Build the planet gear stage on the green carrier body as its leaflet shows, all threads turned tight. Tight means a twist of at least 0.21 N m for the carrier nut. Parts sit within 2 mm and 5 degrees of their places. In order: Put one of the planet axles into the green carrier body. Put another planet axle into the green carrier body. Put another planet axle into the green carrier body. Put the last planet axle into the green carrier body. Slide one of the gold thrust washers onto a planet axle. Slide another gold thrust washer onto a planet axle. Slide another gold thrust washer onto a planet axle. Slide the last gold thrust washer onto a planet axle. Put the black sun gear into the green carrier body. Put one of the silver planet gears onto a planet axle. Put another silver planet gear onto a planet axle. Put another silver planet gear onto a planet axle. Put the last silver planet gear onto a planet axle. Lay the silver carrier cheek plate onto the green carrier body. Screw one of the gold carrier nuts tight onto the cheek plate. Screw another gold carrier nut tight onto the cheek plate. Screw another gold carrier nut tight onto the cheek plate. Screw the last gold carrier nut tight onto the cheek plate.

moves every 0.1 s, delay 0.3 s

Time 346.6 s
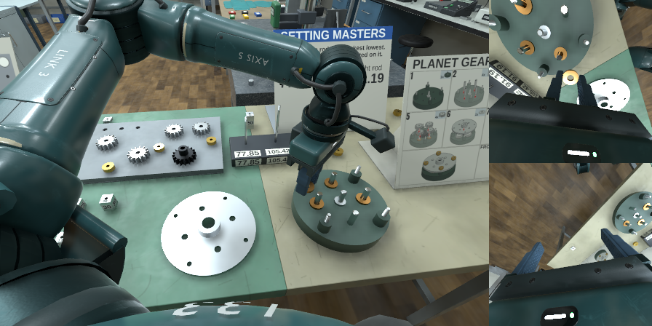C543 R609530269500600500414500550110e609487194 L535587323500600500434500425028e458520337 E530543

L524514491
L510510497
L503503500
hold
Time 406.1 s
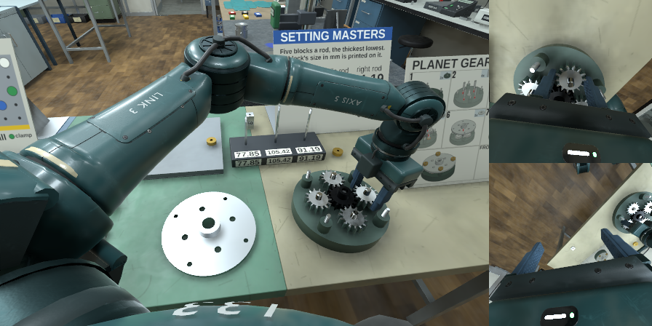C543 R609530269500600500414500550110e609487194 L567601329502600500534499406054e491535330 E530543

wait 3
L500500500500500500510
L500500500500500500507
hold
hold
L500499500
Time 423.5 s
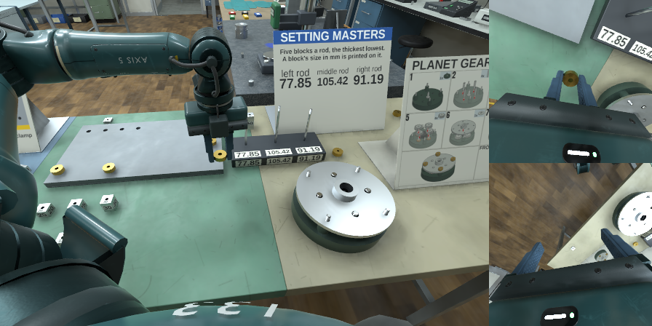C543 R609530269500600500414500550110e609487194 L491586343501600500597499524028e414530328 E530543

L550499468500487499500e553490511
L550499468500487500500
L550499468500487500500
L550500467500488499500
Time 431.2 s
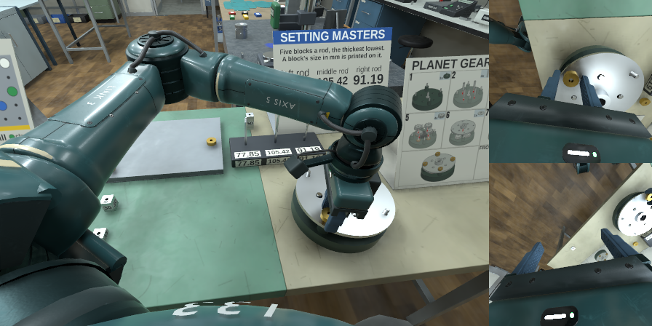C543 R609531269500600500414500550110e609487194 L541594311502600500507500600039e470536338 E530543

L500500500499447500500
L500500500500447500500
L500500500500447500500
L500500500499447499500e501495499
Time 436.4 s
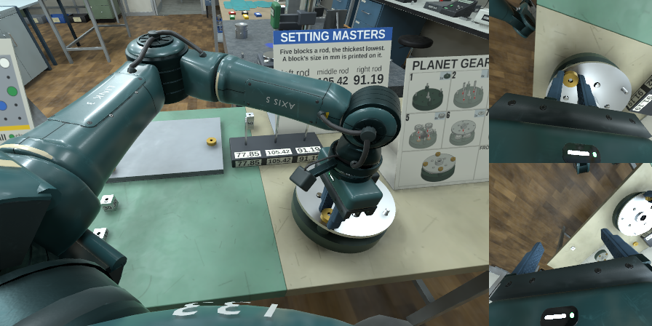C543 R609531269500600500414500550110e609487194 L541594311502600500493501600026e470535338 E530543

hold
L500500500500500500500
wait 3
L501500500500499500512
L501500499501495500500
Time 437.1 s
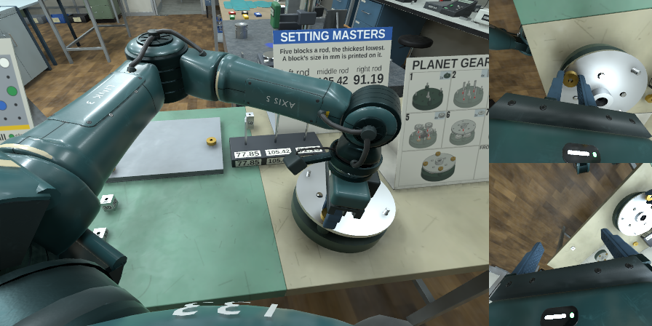C543 R609530269500600500414500550110e609487194 L541594311502600499521500598026e470535338 E530543

L500500499501478500500
L500500500500459500500
L500500501499449499500
L500500500499447499500
L499500500499447500500
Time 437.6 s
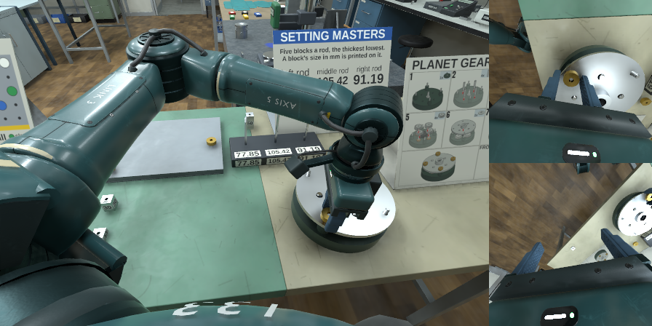C543 R609530269500600500414500550110e609487194 L541594311502600500508500600038e470535338 E530543

L500500500499447500500e502496499
L500500500500447500500
L500500500500447500500
L500500500499447500500
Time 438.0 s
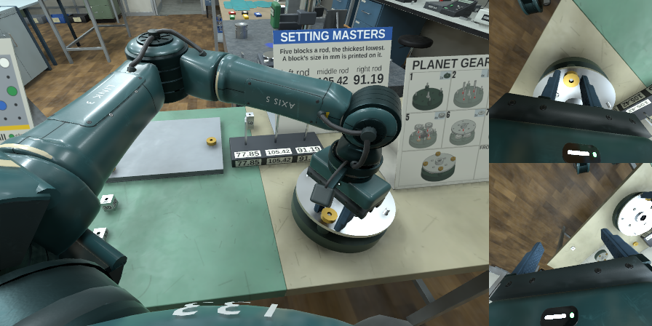C543 R609530269500600500414500550110e609487194 L541594311502600500437501577038e470535338 E530543

L500500500499447499500
L500500500500447499500
L500500500500447500500e499494500
L500500500499447500500
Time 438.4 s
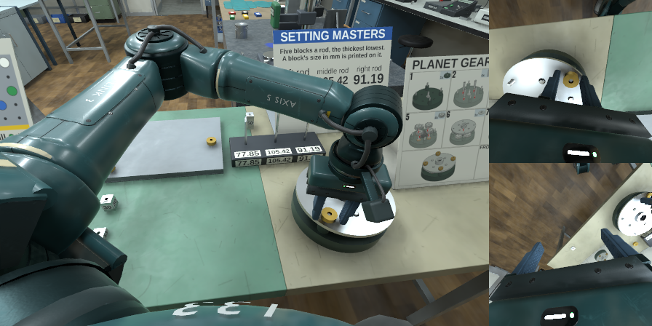C543 R609530269500600500414500550110e609487194 L541594311502600500401502510038e470534338 E530543

L500500500499447500500
L500500500500447500500
L500500500500447500500
L500500500500447499500
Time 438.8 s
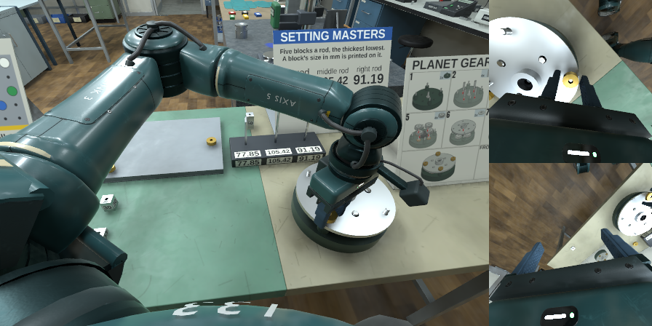C543 R609530269500600500414500550110e609487194 L541594311502600500422501437038e470532338 E530543

L500500500499447499500
L500500500499447500500
L500500500499447500500e501494499
L500500500500448500500
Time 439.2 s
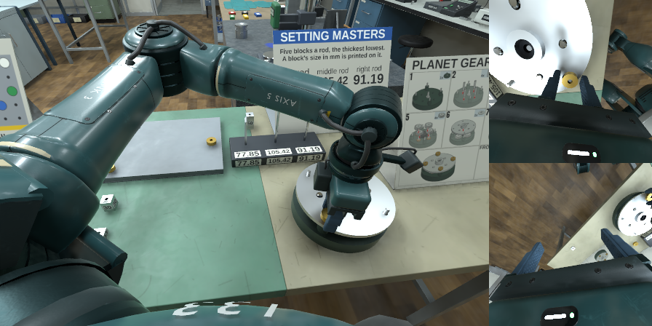C543 R609530269500600500414500550110e609487194 L541594311502600500489501401038e470532338 E530543

L500499500500448500500
L500500500499447500500
L500500500499447500500
L500500500500447500500
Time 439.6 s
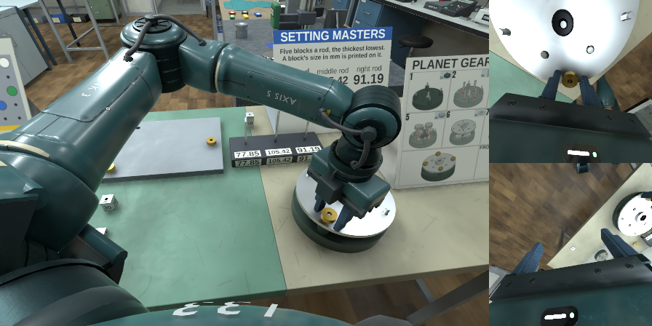C543 R609530269500600500414500550110e609487194 L541594311502600500562499421038e470530338 E530543

L500500500500447500500
L500500500500447500500
L500500500499450500480e500493499
L500500500500468500500
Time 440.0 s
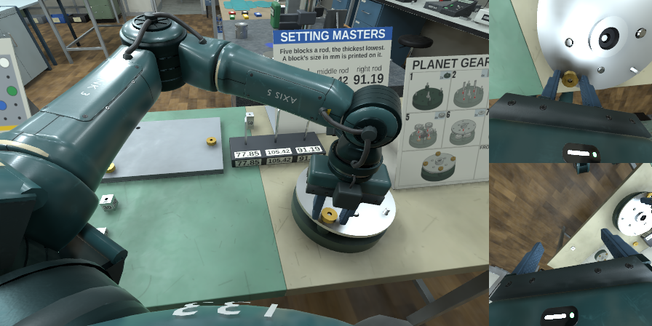C543 R609530269500600500414500550110e609487194 L541594311502600500599498487038e470530338 E530543

L500500500500490500500
L501500500500518500500
L501500500500541500500
L501500500500552500500
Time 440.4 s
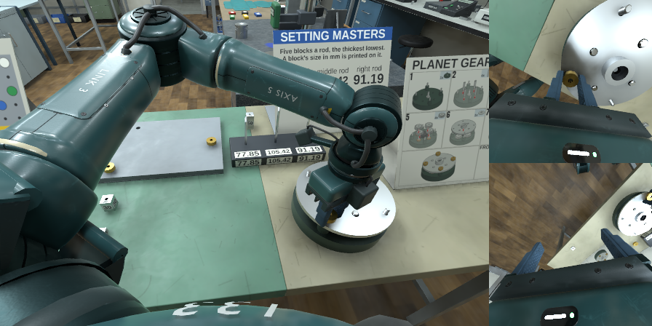C543 R609530269500600500414500550110e609487194 L541594311502600500586499551027e470527337 E530543

L501500500501554500500
L501500500501554500500
L501500500500554500500
L501500500500554500500
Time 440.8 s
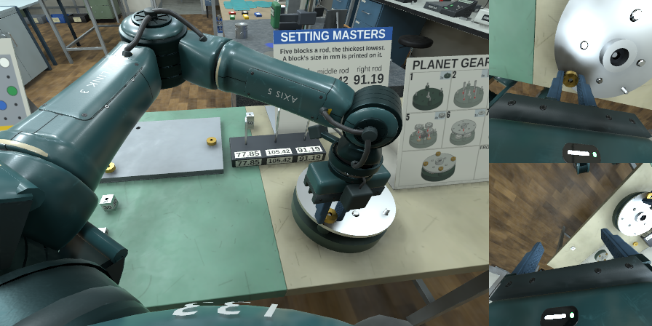C543 R609530269500600500414500550110e609487194 L541594311501600500600499507026e470529337 E530543

L501500500501554500500
L502500500501554500500e501500500
L502500500501555500500
L502500500501555500500
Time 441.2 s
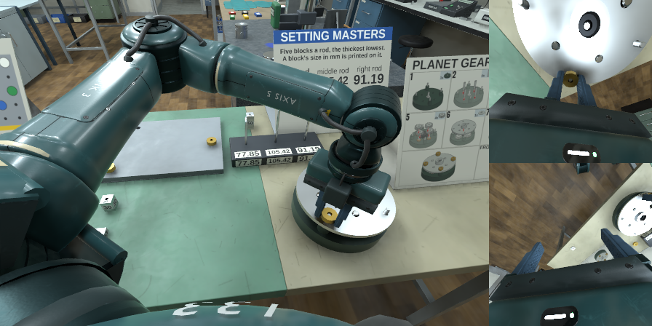C543 R609530269500600500414500550110e609487194 L541594311502600500575499434026e470531338 E530543

L502500500501554500500
L502500499501554500500
L502500499501554499500
L502500499501555499500
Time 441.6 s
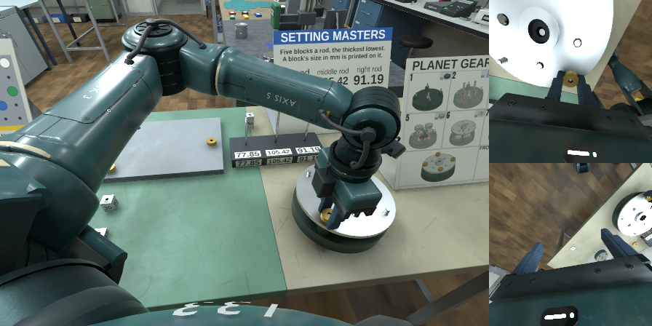C543 R609531269500600500414500550110e609487194 L541595311501600500507499400026e470532338 E530543

L502500499501555499500
L502500499501555499500e502499499
L502500499501554499500
L502500499501554499500
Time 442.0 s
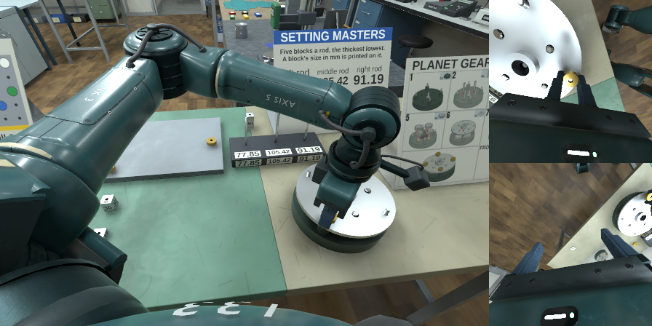C543 R609531269500600500414500550110e609487194 L541595311501600500434501425026e470534338 E530543

L501500499501554499500
L501500499501554500500
L501500499501555500500
L501500499501555500500
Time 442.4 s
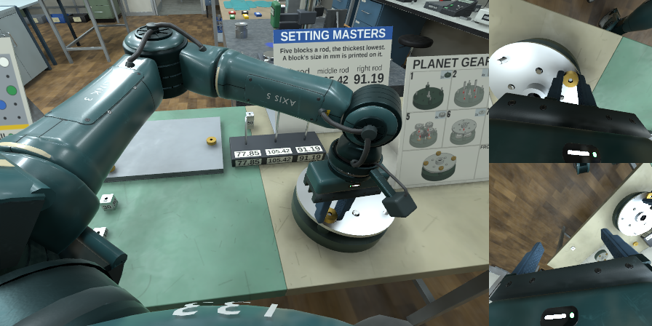C543 R609530269500600500414500550110e609487194 L541594311501600500400501493026e470533338 E530543

L501500499500554500500e500498500
L501500499501554500500
L501500499501554500500
L501500499501554500500
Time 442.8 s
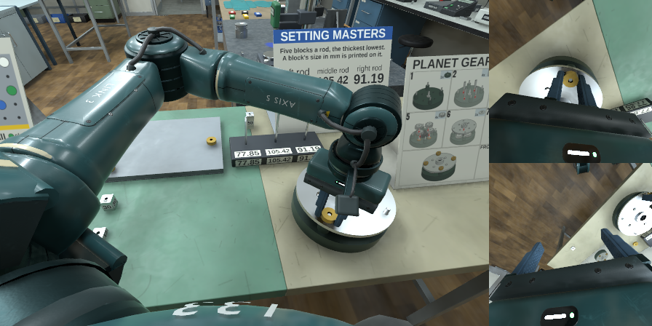C543 R609530269500600500414500550110e609487194 L541594311502600500425501566026e470535338 E530543

L501500499501551500500
L501500499501533500500
hold
hold
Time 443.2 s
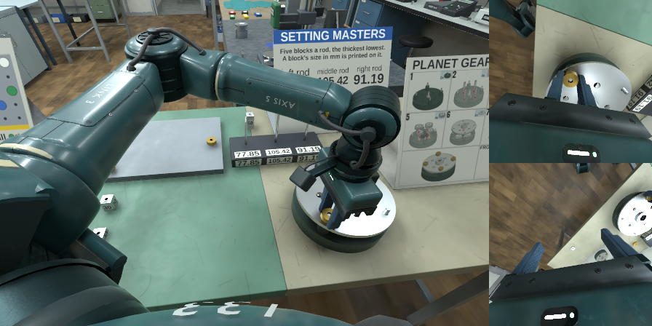C543 R609530269500600500414500550110e609487194 L541594311502600500493500600026e470535338 E530543

hold
L500500500500500500500
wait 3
L501500500500499500512
L501500499501495500500
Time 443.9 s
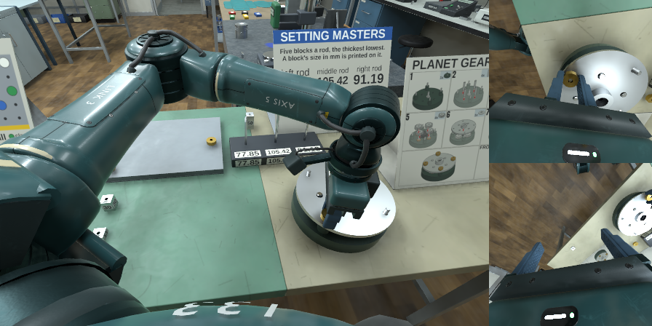C543 R609530269500600500414500550110e609487194 L541594311502600499522500598026e469535338 E530543

L500500499501477500500
L500500500500458500500
L500500501499449500500
L500500500499448500500
L500500500499447500500
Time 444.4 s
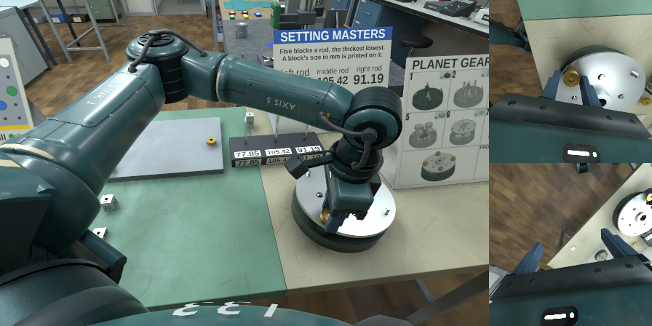C543 R609530269500600500414500550110e609487194 L541594311502600500508499600038e470535338 E530543

L500500500500447499500e499496500
L500500500500447499500
L500500500499447500500
L500500500499447500500
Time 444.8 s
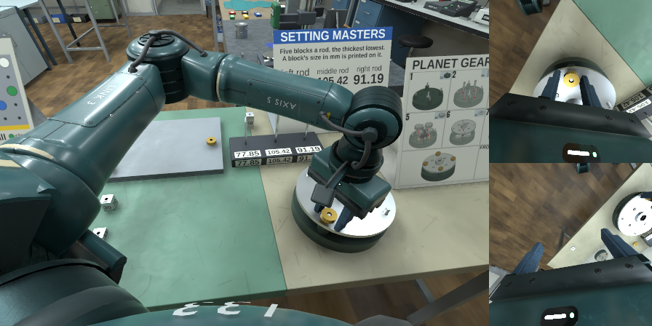C543 R609530269500600500414500550110e609487194 L541594311502600500437501577038e470535338 E530543

L500500500500447500500
L500500500500447499500
L500500500499447499500e498495500
L500500500499447499500
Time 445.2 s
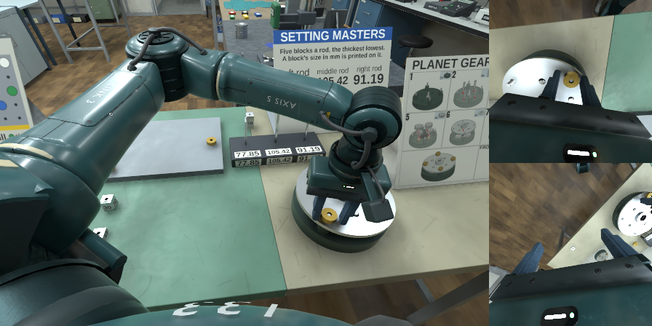C543 R609530269500600500414500550110e609487194 L541595311502600500401502510038e470535338 E530543

L500500500500447500500
L500500500499447500500
L500500500499447500500
L500500500499447500500
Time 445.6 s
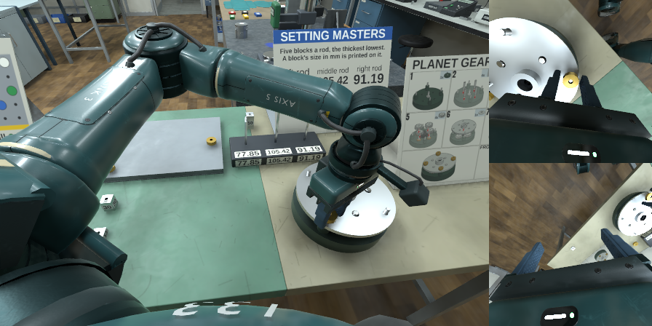C543 R609530269500600500414500550110e609487194 L541594311502600500422502437038e470533338 E530543

L500500500500447500500
L500500500500447500500
L500500500500447500500e499495500
L500500500499447500500
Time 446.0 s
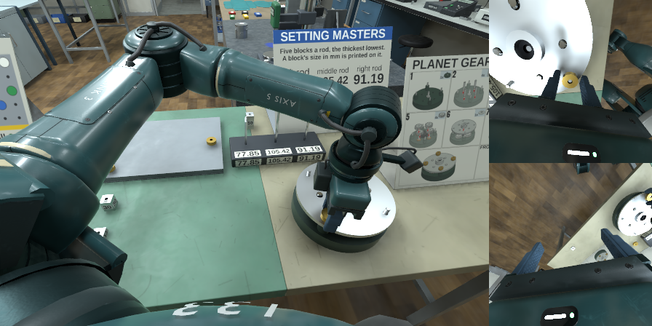C543 R609530269500600500414500550110e609487194 L541594311502600500488500401038e470533338 E530543

L500500500500447499500
L500500500500447500500
L500500500499447500500
L500500500499447500500e501494499
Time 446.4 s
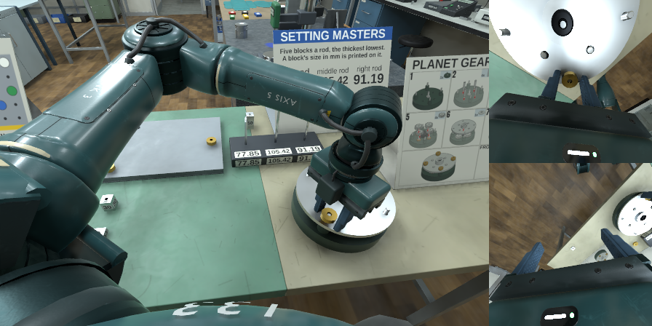C543 R609530269500600500414500550110e609487194 L541594311502600500562499421038e470531338 E530543

L500500500500447500500
L500500500500447500500
L500500500499451500480
L500500500499468500500
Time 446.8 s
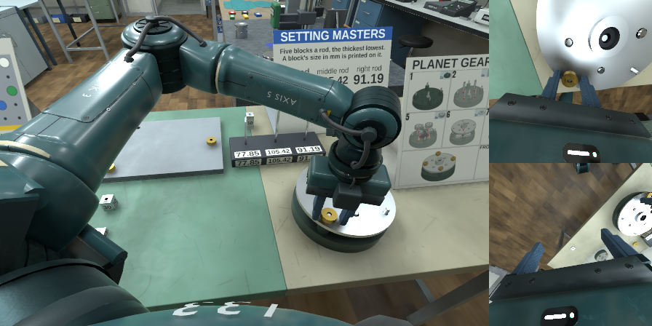C543 R609530269500600500414500550110e609487194 L541595311502600500599498488038e470530338 E530543

L500500500500490500500
L501500500501518499500
L501500500501541500500
L501500500501552500500
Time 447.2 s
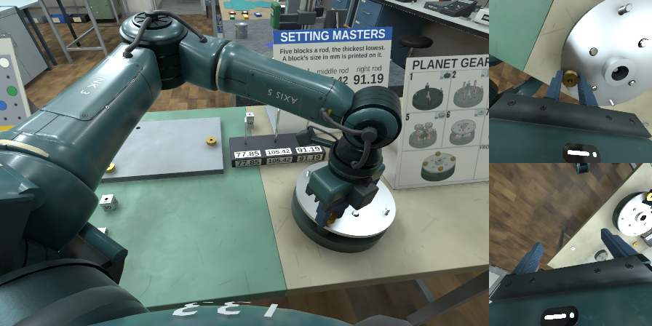C543 R609530269500600500414500550110e609487194 L541595311501600499586499551027e470529337 E530543

L501500500501554500500
L501500500501554500500
L501500500501554500500
L501500500501553500500e500500500
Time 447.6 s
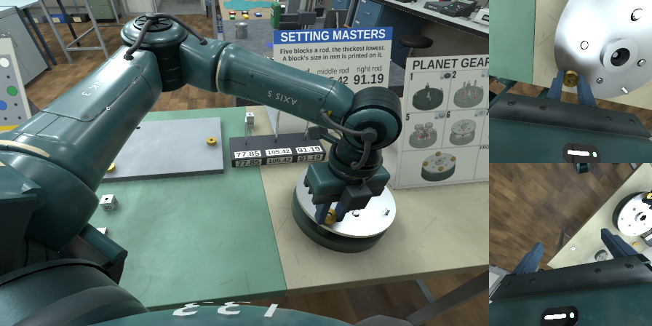C543 R609530269500600500414500550110e609487194 L541595311501600500600499506026e470530338 E530543

L502500500501554500500
L502500500501554500500
L502500500501554500500
L502500500501553499500
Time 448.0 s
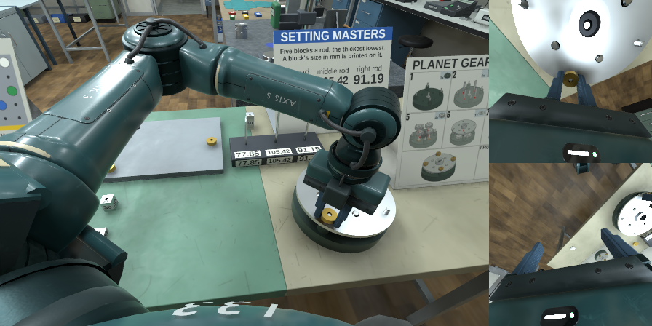C543 R609530269500600500414500550110e609487194 L541595311502600500575499434026e470531338 E530543

L502500500501554499500
L502500499501554500500
L502500499501554500500e501500500
L502500499501554499500
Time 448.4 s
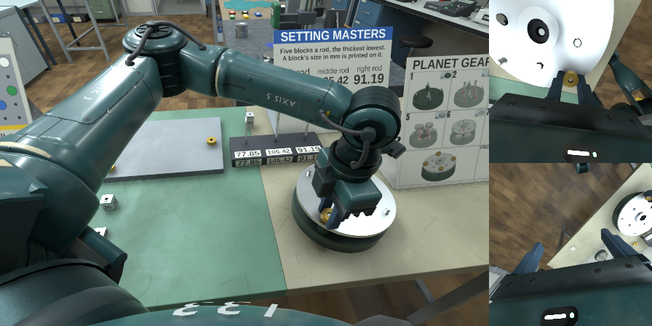C543 R609530269500600500414500550110e609487194 L541595311501600500506500400026e470533338 E530543

L502500499501554499500
L502500499501554499500
L502500499501554499500
L502500498500554500500
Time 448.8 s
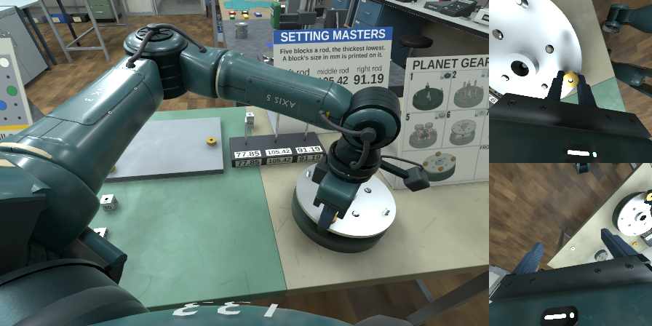C543 R609530269500600500414500550110e609487194 L541595311501600500434501425026e470534338 E530543

L502500498500554500500e500498500
L501500498500554500500
L501500498501554500500
L501500498501554500500
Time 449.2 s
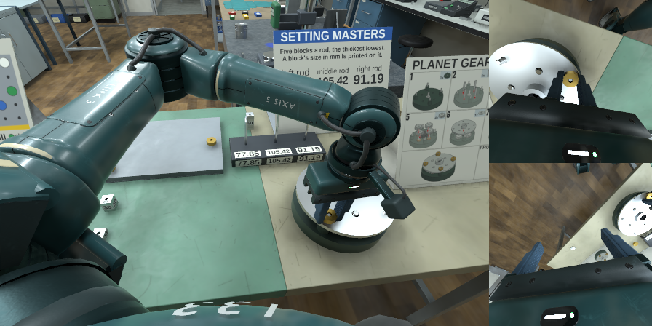C543 R609530269500600500414500550110e609487194 L541595312501600500400501494026e470535338 E530543

L501500498501554500500
L501500499500554500500
L501500499501554500500
L500500499501553500500
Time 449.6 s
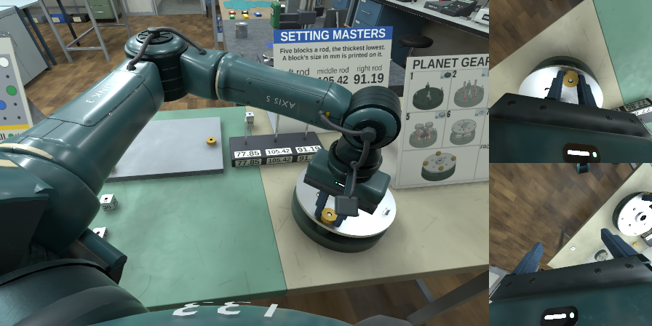C543 R609530269500600500414500550110e609487194 L541595311502600500425501566026e470535338 E530543

L500500499501550500500e500499500
L500500499501532500500
L500500499501512500500
hold
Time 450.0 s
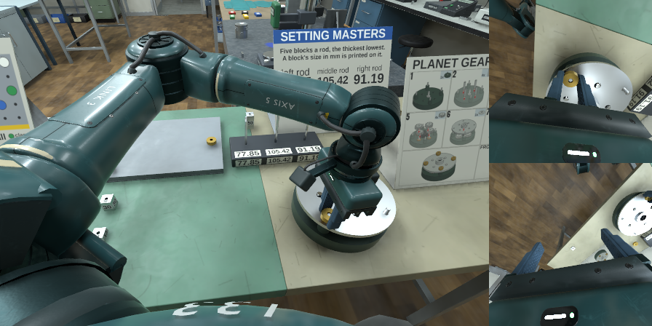C543 R609530269500600500414500550110e609487194 L541595311502600500494501600026e470536338 E530543

hold
L500500500501500500511
hold
L500500500
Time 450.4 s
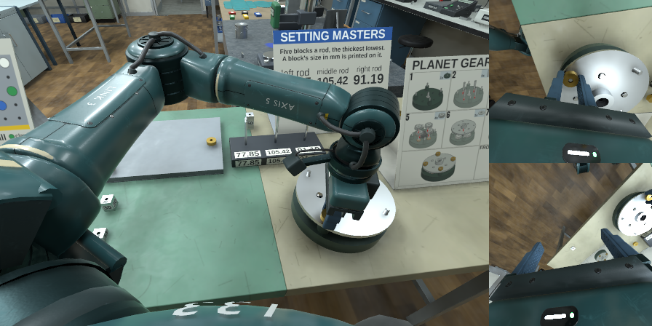C543 R609530269500600500414500550110e609487194 L541595311502600499522500597026e469536338 E530543

hold
L500500500500496500500
L500500500500478500500
L500500500500458500500
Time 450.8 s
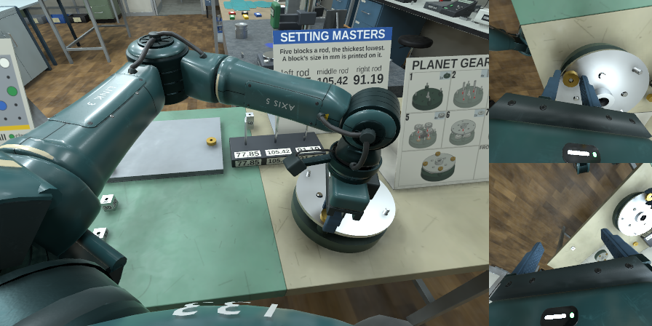C543 R609530269500600500414500550110e609487194 L541595311502600500523500597037e470536338 E530543

L500500500499449500500
L500500500499447499500
L500500500499446499500e499497500
L500500500500446500500
